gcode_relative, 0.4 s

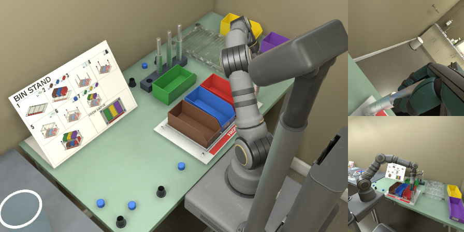R 271 -380 168, 0 -1 -100, -99 -15 0, 12, tips 13 25 104, 18 49 106, 3 49 105. Base. Camera -201 671 1146, 44 -51 -74, -75 -66 1

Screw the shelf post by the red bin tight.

G91 G1 X-0.4 Y0.5 Z-0.2 A-0.1 B0.2 C-14.7 S0.0
